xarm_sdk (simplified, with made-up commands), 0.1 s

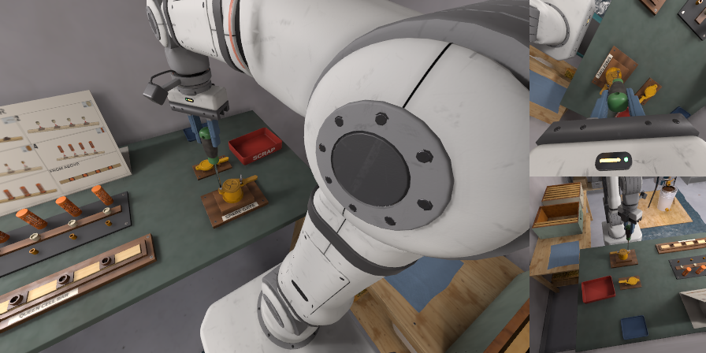R 397 30 271, -1 0 -100, 78 63 -1, 31. Camera -7 107 562, 59 -33 -73, -49 -87 0
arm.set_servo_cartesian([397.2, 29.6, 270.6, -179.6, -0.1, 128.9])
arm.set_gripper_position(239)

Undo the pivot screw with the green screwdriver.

arm.set_servo_cartesian([397.7, 29.2, 269.9, -179.6, -0.2, 97.9])
arm.set_gripper_position(1)
